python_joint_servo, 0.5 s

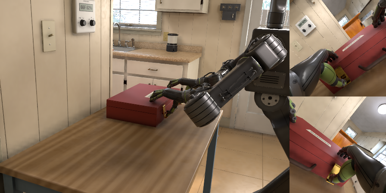R joints 43 45 -86 130 -27 -85 89, 443 -127 74, 58 -1 -81, 81 0 58, 80, tips 15 -1 124, 20 94 125, 4 95 125, -13 94 122, -27 93 108. L joints 44 45 -88 129 -28 -76 89, 445 98 73, 59 -8 -80, -79 12 -60, 81, tips 15 0 124, 21 -95 125, 4 -96 125, -13 -94 122, -27 -92 108. Torso joints 448. Base. Camera 75 1256 461, 35 -90 -27, -93 -38 4
right.servo_j([0.745, 0.786, -1.492, 2.277, -0.465, -1.481, 1.554])
right.gripper.move(0.080)
right.move_thumb(0.015, -0.001, 0.124)
right.move_index(0.020, 0.094, 0.125)
right.move_middle(0.004, 0.095, 0.125)
right.move_ring(-0.013, 0.094, 0.122)
right.move_little(-0.027, 0.093, 0.108)
left.servo_j([0.772, 0.790, -1.528, 2.252, -0.489, -1.319, 1.545])
left.gripper.move(0.081)
left.move_thumb(0.015, 0.000, 0.124)
left.move_index(0.021, -0.095, 0.125)
left.move_middle(0.004, -0.096, 0.125)
left.move_ring(-0.013, -0.094, 0.122)
left.move_little(-0.027, -0.092, 0.108)
torso.move(0.448)
base.move(0.000, 0.000, 0.000)

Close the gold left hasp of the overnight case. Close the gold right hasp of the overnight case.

right.servo_j([0.735, 0.786, -1.498, 2.261, -0.496, -1.468, 1.574])
right.gripper.move(0.070)
right.move_thumb(0.015, 0.006, 0.125)
right.move_index(0.020, 0.089, 0.125)
right.move_middle(0.004, 0.092, 0.125)
right.move_ring(-0.013, 0.088, 0.122)
right.move_little(-0.027, 0.090, 0.109)
left.servo_j([0.766, 0.788, -1.530, 2.233, -0.499, -1.304, 1.556])
left.gripper.move(0.074)
left.move_thumb(0.015, -0.002, 0.124)
left.move_index(0.021, -0.091, 0.125)
left.move_middle(0.004, -0.089, 0.126)
left.move_ring(-0.013, -0.093, 0.122)
left.move_little(-0.027, -0.095, 0.107)
